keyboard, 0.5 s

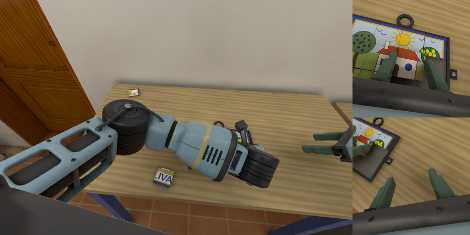R 421 413 280, -39 76 52, 81 1 59, 64. L 197 483 320, 7 68 73, 100 0 -9, 54. Base. Head 14 47. Camera 521, 0 73 68, 100 0 0

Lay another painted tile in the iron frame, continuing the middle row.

L> a1 f7 w4 j3 x9
